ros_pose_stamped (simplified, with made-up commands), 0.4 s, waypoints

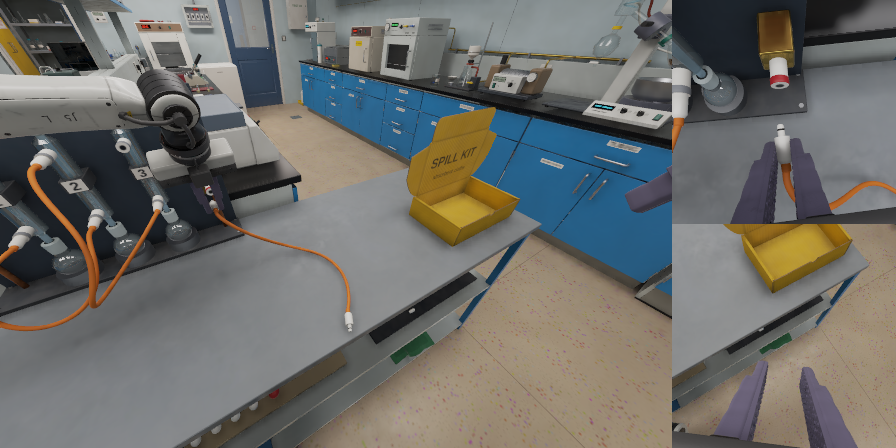R 414 -298 362, 42 0 -91, 0 -100 0, 36. L 537 375 186, 29 27 -92, 68 -73 0, 15. Base. Head 10 40. Camera 154 15 498, 75 13 -64, 17 -98 0
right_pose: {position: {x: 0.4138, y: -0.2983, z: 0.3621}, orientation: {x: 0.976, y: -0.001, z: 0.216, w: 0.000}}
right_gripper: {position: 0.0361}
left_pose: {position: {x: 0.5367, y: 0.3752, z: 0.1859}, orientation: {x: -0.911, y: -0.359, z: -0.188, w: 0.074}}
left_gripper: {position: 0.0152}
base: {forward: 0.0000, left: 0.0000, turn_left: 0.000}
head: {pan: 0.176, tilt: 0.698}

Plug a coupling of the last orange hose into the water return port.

right_pose: {position: {x: 0.4139, y: -0.2985, z: 0.3622}, orientation: {x: 0.976, y: -0.001, z: 0.216, w: 0.000}}
left_pose: {position: {x: 0.5555, y: 0.3934, z: 0.1868}, orientation: {x: -0.920, y: -0.334, z: -0.190, w: 0.069}}
left_gripper: {position: 0.0005}
head: {pan: 0.174, tilt: 0.698}
